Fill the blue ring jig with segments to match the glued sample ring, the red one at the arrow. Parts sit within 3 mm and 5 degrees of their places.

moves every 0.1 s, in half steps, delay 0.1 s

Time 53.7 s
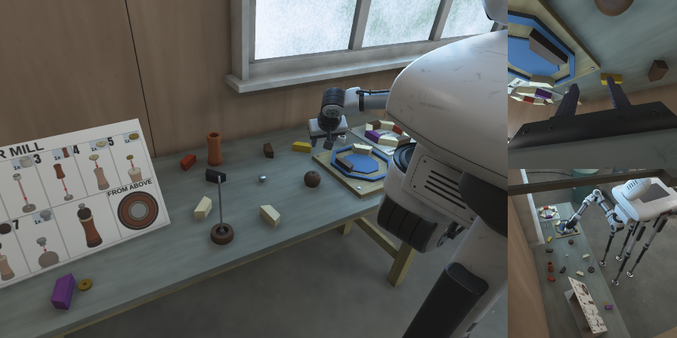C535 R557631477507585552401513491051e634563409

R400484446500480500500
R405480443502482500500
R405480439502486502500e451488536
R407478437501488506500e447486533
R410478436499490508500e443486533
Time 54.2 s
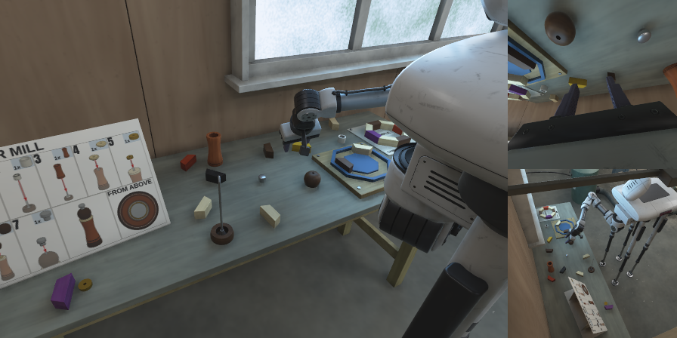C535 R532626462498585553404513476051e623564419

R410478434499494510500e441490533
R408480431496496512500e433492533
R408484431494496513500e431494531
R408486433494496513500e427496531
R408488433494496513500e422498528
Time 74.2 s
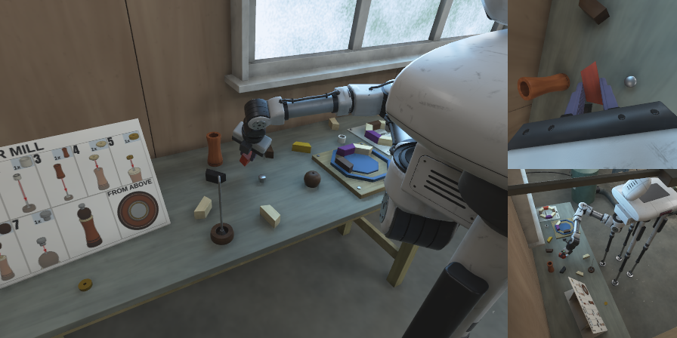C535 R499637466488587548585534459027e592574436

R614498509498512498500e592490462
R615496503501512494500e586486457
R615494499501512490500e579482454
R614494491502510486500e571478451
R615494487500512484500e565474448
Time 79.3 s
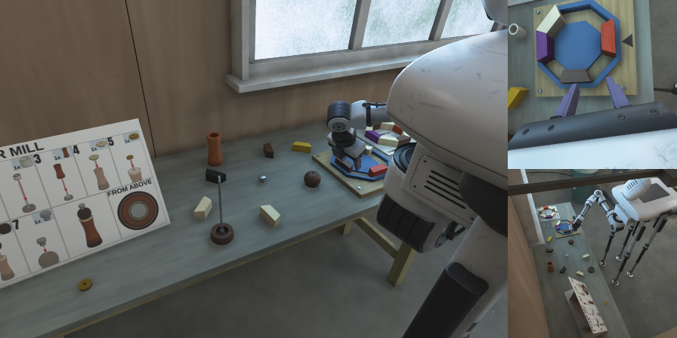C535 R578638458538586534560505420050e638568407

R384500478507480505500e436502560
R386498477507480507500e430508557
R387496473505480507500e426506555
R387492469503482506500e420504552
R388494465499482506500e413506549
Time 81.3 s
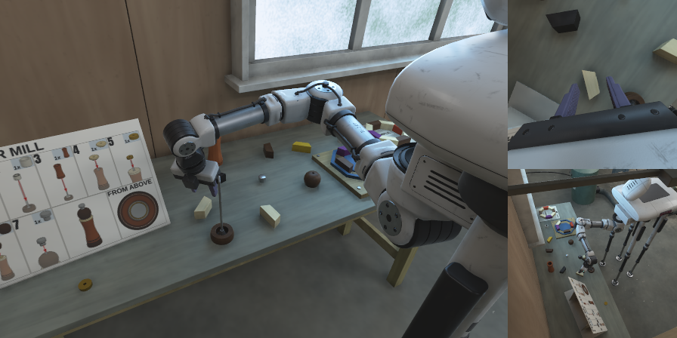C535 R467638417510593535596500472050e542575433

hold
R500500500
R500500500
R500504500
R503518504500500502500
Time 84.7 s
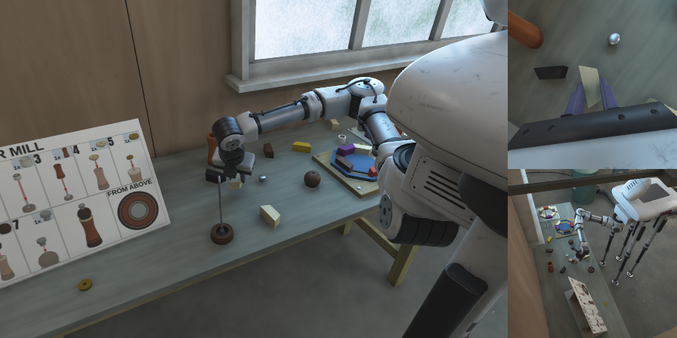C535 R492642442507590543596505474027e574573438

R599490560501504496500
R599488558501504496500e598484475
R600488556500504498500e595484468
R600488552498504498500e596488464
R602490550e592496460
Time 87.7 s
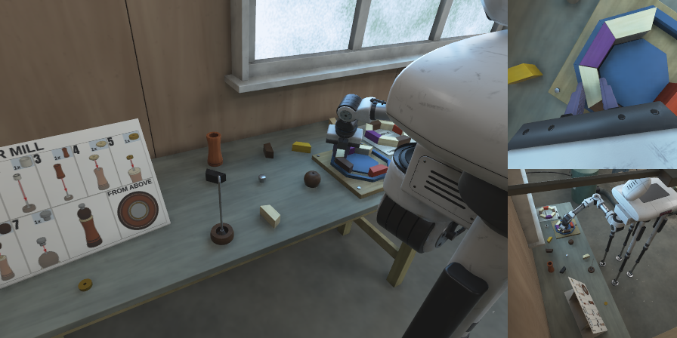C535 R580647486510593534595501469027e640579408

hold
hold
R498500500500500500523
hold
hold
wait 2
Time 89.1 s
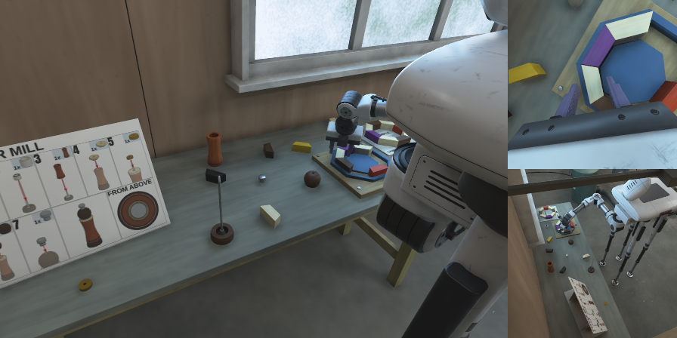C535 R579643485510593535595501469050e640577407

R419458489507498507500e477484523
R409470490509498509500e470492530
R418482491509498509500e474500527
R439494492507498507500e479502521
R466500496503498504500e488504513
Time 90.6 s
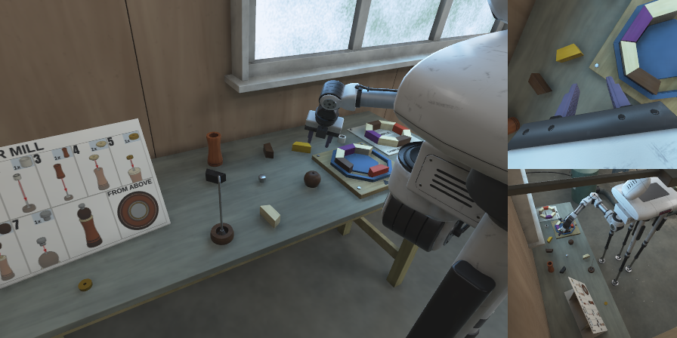C535 R558633482502591542595511471050e635573415

B493477500
B492473500
B491469500
B489466500
B489464501
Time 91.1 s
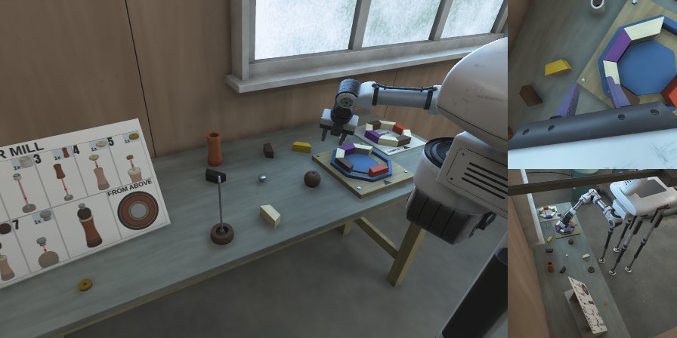C535 R572633487502591542595511471050e648573419

B488462501
B488459500
B487457500
B487456500
B486456500
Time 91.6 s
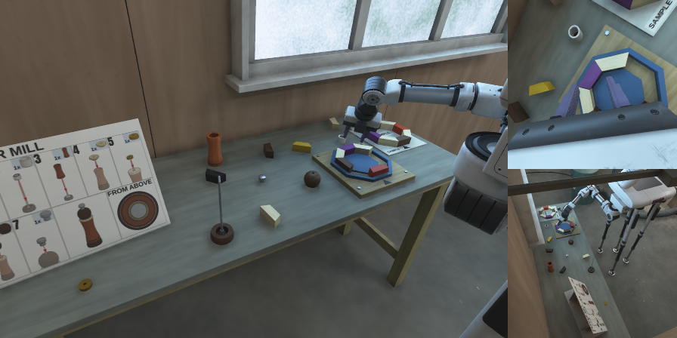C535 R593633493502591542595511472050e668573426

B486455500
B486455501
B487455501
B487457500
B487458500
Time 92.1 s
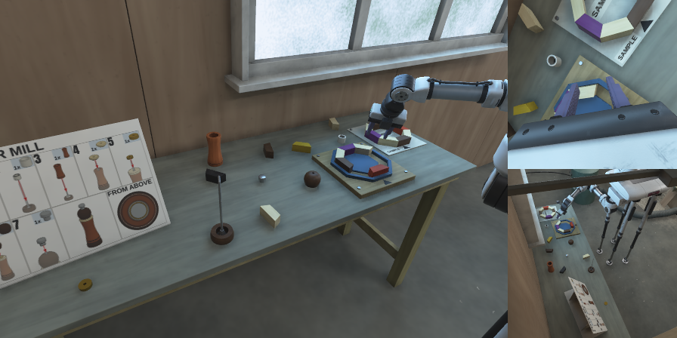C535 R616633501502591542595511472050e692573433

B487460500
B488462500
B489464500
B490467500
B491471500
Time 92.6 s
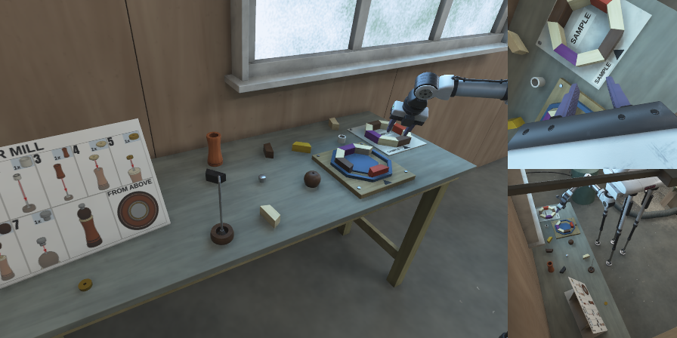C535 R637633507502591542595511472050e713573439

B492474500
B494478501
B495482501
B496486500
B497490500
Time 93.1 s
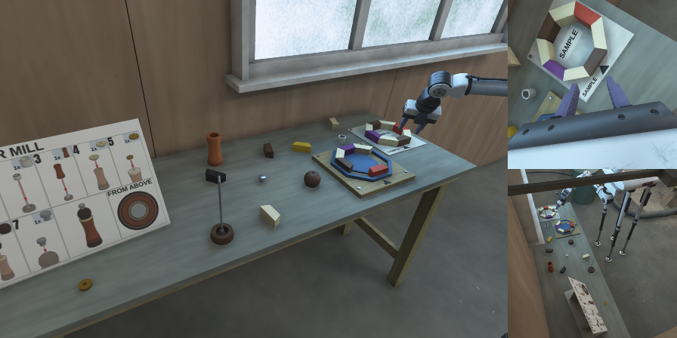C535 R649633511502591542595511472050e726573444

hold
hold
hold
hold
hold
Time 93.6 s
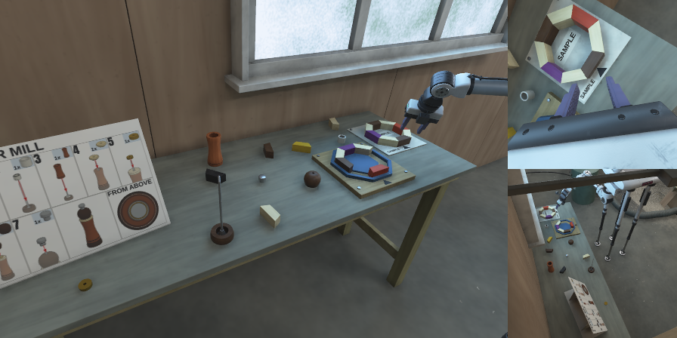C535 R650633511502591542595511472050e728573445

R476500501502496502500
R448500499506492503500
R419502499508488503500
R404504497508486503500
R394504494508484503500e437504546
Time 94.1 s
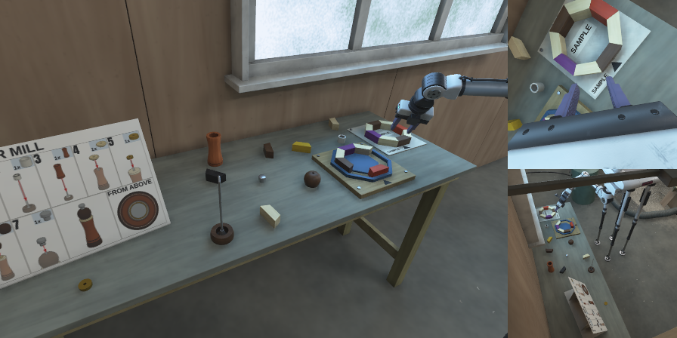C535 R638633511497589546597514479050e724574449

R390504491508484501500e431498545
R390506489508484499500e423498544
R391506487506486499500e420500542
R393506488506486499500
R393506488506488499500
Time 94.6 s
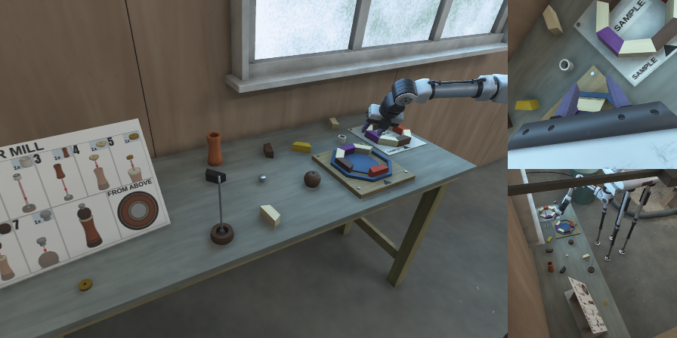C535 R609634509491586550599515493050e704575461

R393506486504488499500
R391506485504490499500e404504526
R391504485504492499500e403502519
R391502485502492500500e405504514
R393502488500492502500e408508508
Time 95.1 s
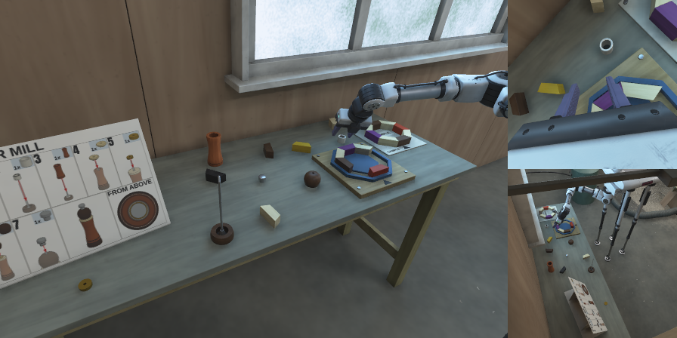C535 R581636505487584552599513503050e679576468

R393502488500494502500
R393500486502494502500
R393498486502494500500
R395498488500494498500
R395496488501494494500e392506476
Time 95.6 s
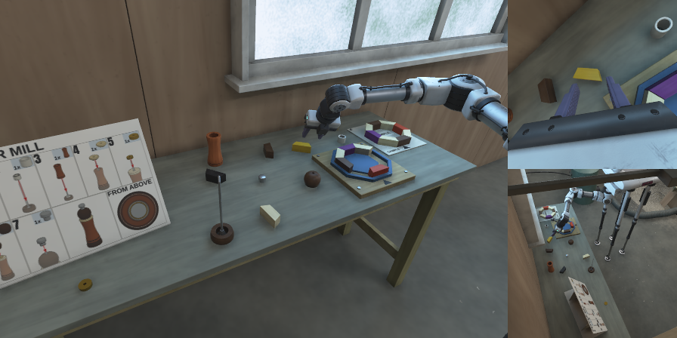C535 R552636501484584552599513508050e654579468

R395496486503494492500e390498465
R395496486503492490500
R397500488504492488500
R404506491502492488500
R428516494501494490500
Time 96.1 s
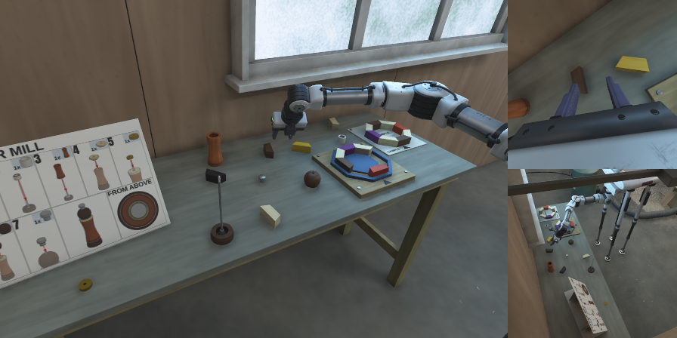C535 R524636498489585552599504515050e623581457

R453522502503496494500
R477516505
R494506503502498500500
R500500502
R500500500500500500500
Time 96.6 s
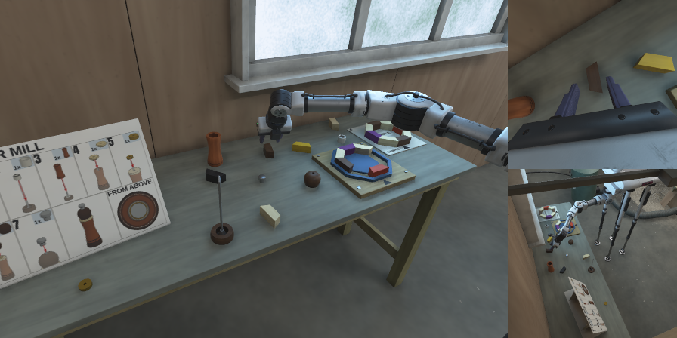C535 R516640498490585552598500518050e609586448

R500500500
hold
R502502502
R501518508
R500534514
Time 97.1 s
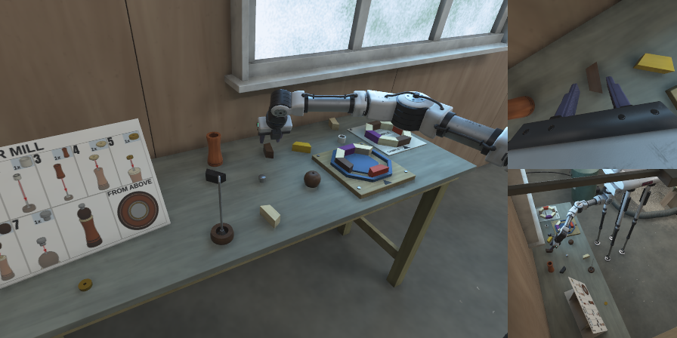C535 R516640498490585552598500517050e609586448

R498546516498502500500
R498546514
R499538510
R499528508
R499514506
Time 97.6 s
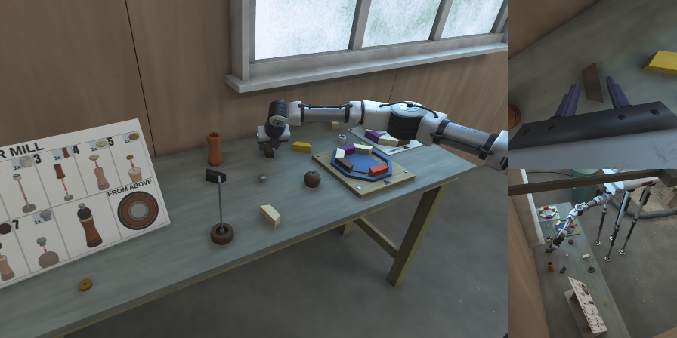C535 R515651502491585552599500516050e607592446

hold
hold
R500500498500500500460
R500500500500500500460
R500500500500500500460
hold
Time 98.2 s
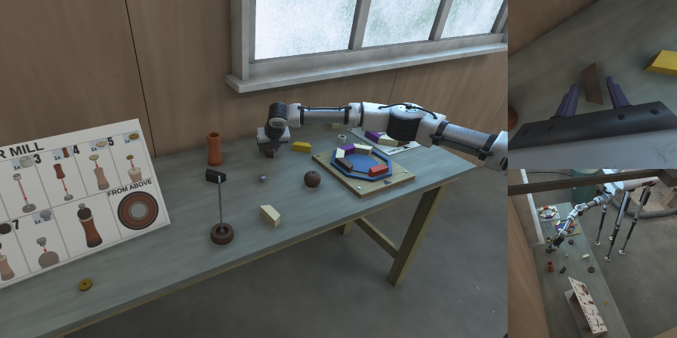C535 R515652502491585552599500516048e606593446

R500500500500500500460
R500500500
hold
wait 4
R503478494e509480509
R510456489e522466517
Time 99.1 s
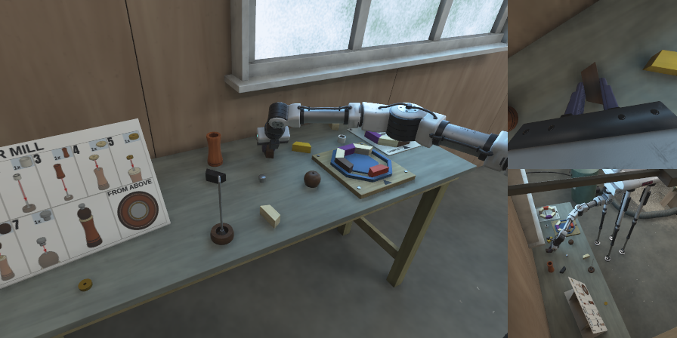C535 R515652502491585552599500516027e606593446

R534446490500498502500e551458541
R558456492500498502500
R585470497500496500500
R599472497500494500500
R605480496498492500500e616470552
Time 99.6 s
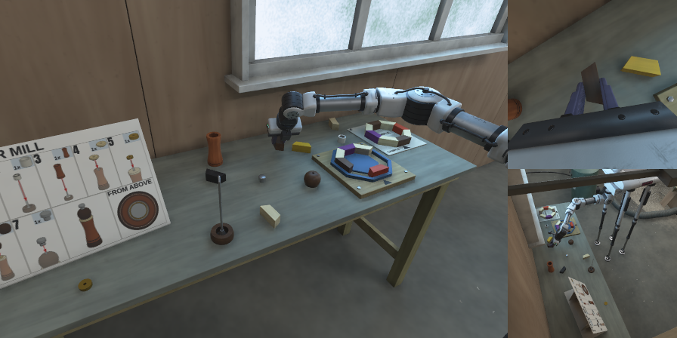C535 R526641500489585552598501519027e622584457

R606482492496492497500e612470539
R607486488496490497500e615470529
R607484488498488498500
R607486488498486498500
R605488488498488498500
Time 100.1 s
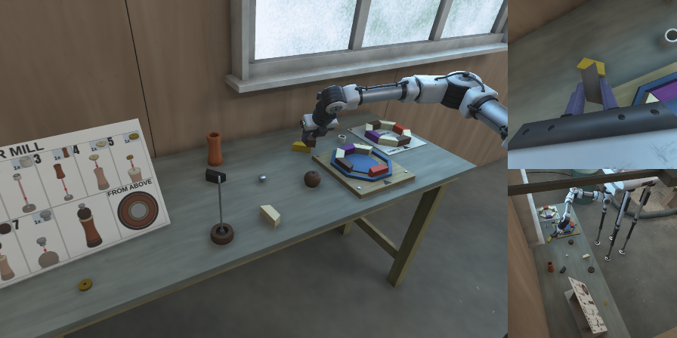C535 R554636497485585550596501527027e653576467

R607492488498488500500
R606494490498488500500e616488491
R606496492500490502500e621486482
R606498492500490502500
R606498490500492500500
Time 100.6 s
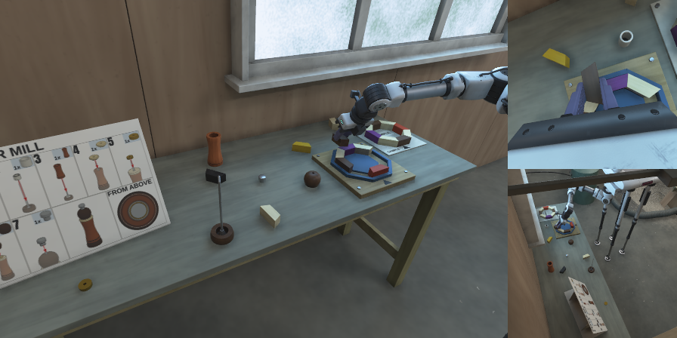C535 R582633494479585548593502538027e684573467

R607496488500492500500
R605500486500492498500
R599506485501494496500
R574516488501496496500
R550522490e546500472
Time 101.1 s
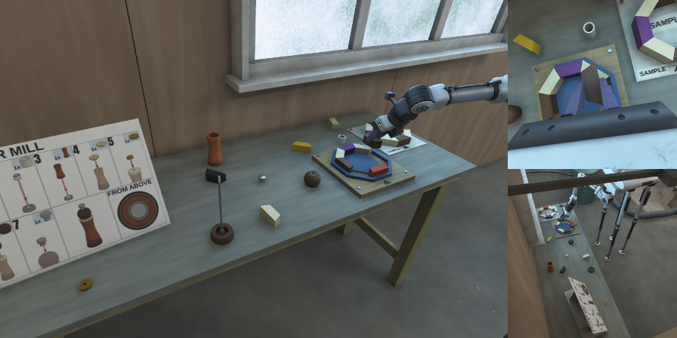C535 R610633491476585547590501544027e713573456

R525516495500498498500e520500487
Re509500495
R500502500
hold
hold
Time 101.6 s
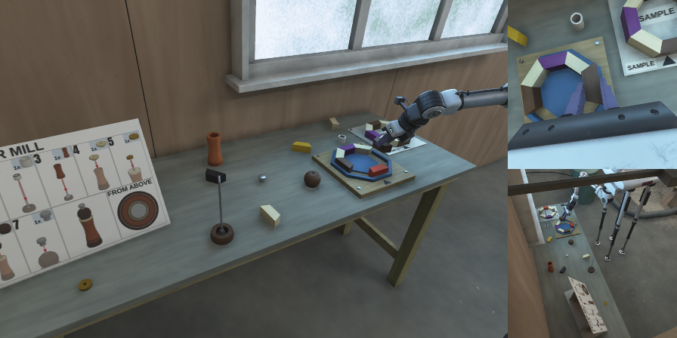C535 R616636490476585547589500546027e719573452

hold
R502508500500500502500
R502514498
R500522498
R496526497
R492528497
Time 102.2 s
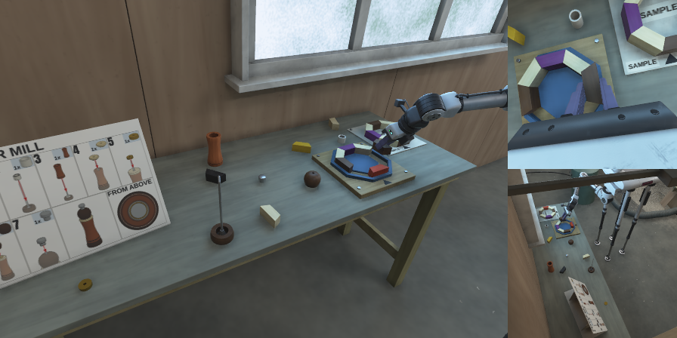C535 R616639490475585547589501546027e719575452

R494526497
R496522497
R498518498
R500516500
R500510500
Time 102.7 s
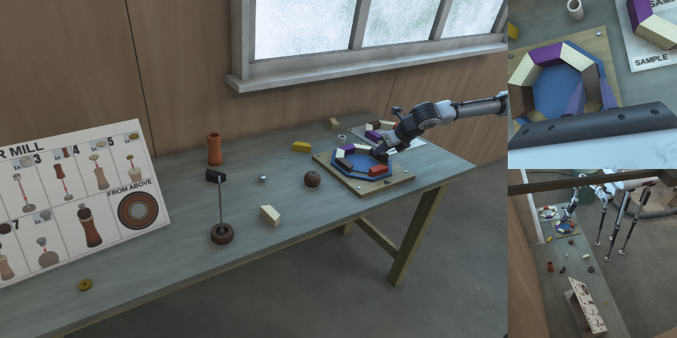C535 R615645489475585547589501546027e718579454

hold
hold
hold
R502500500498500500523
hold
hold
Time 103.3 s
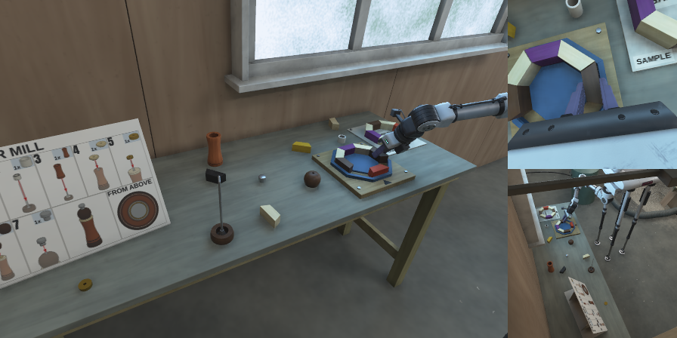C535 R615647489475585547589501546027e718580454

R500500502
hold
hold
hold
hold
R503476496
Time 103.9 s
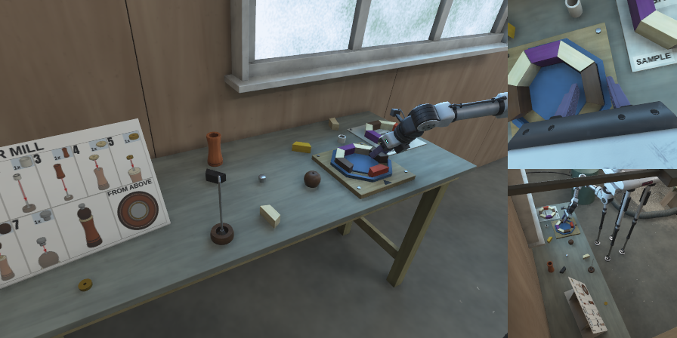C535 R615647489475585546589501546050e718580454

R504454497502502500500
R502452518502504498500
R494466548501504496500e481474508
R483482580499506496500e461484521
R477492600498510498500e450498530
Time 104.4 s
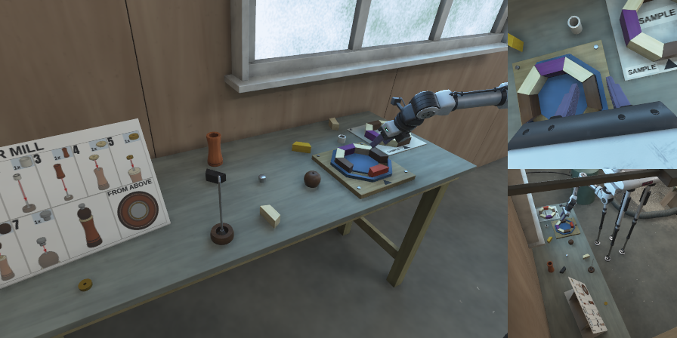C535 R615638495478585548590499543050e716574454

R470494605498514500500
R462494602497518504500
R453494599497524508500
R447502594494526511500e423522534
R452524590494522511500e428530529
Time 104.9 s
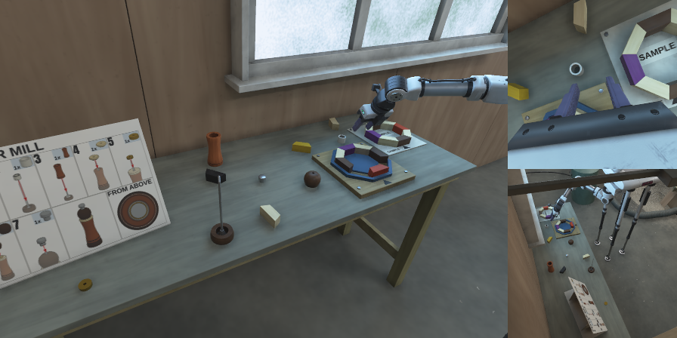C535 R605636522483586547596503528050e700577463

R460546589497516510500e432546525
R468560589501510506500e437548520
R472558587504506503500
R477528584506508497500
R480496576507512491500
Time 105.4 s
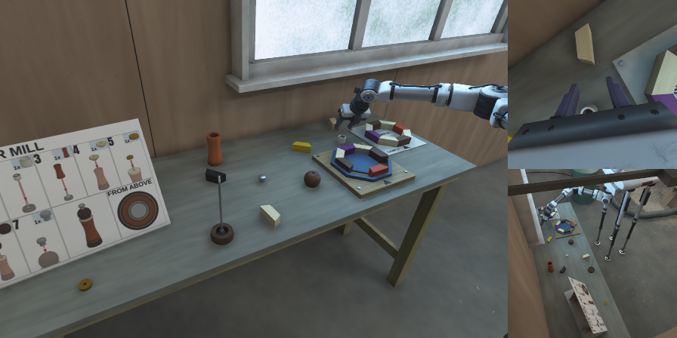C535 R595648546484586548598509517050e681587469

R484482562508512487500
R490484547508510489500
R494492527505506493500
hold
hold
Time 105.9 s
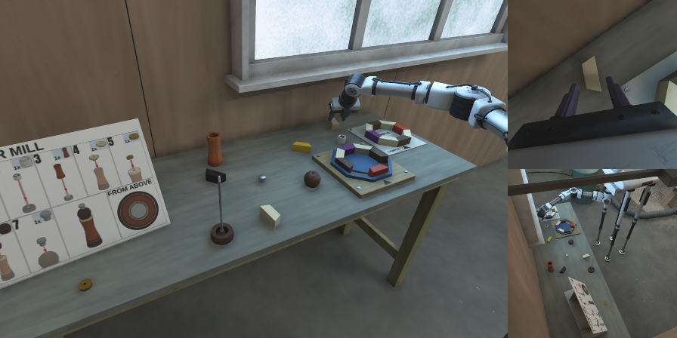C535 R592645558495585552600500509050e663588470

hold
R499510508
R500520516500502502500
R499526520
R497524520
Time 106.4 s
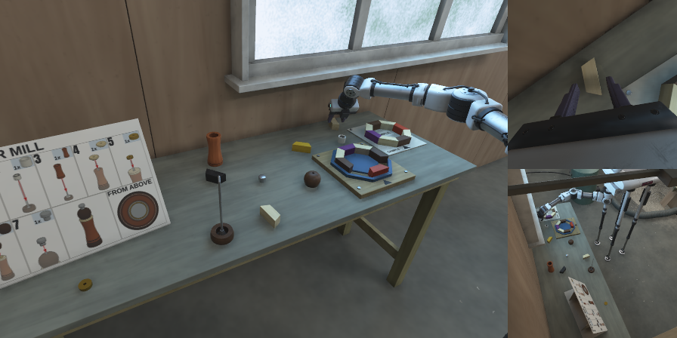C535 R592648560495585553600501508050e662589470

R498520514
R499516510
R499508506
hold
hold
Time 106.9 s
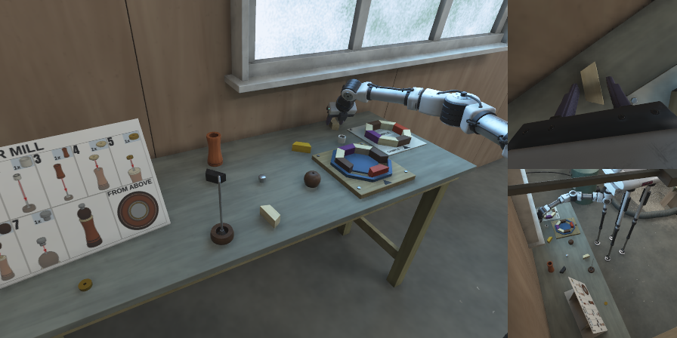C535 R591652563495585553600501508050e658593469

R500500500500500500460
R500500500500500500460
R500500500500500500460
hold
R500500500500500500461
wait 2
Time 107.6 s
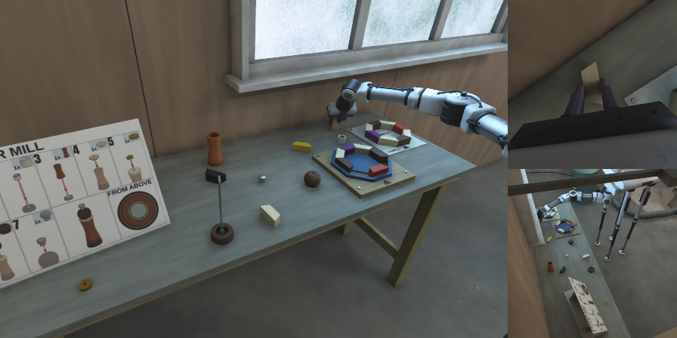C535 R591652563495585553600501508027e658593469

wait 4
R502496486501498504500e530488502
R506490467503496510500
R521476446504500517500
R533466432504504519500
R543462423504510517500e611470487
R547462418504516513500e597464481
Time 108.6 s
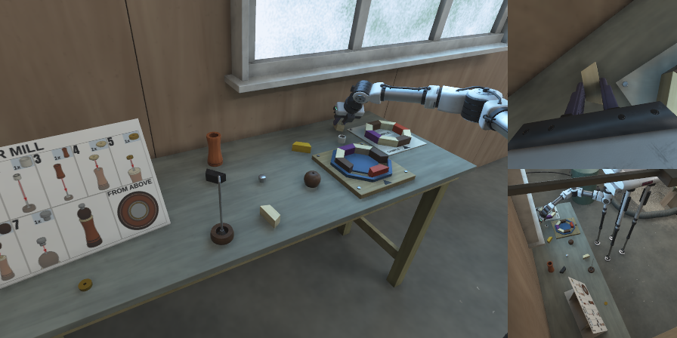C535 R595647553487582555599511508027e676589470

R548466414503518506500e577464480
R546470409500520502500e561464480
R539472404498518500500
R529474401496516499500
R519474400494512497500
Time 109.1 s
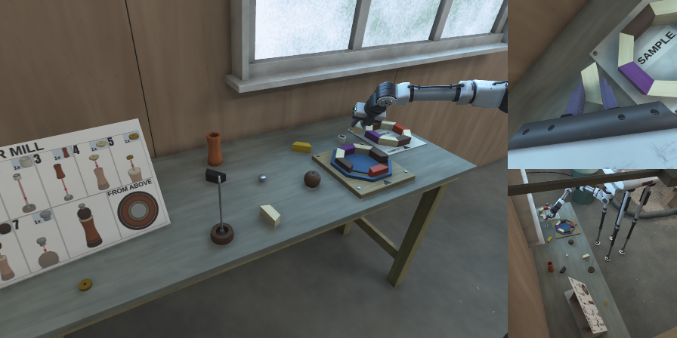C535 R607639530490580559598517493027e696580465

R512476399494510497500e516466488
R510480396495508495500
R510484394493508493500
R516492393493508491500
R524498396495510489500
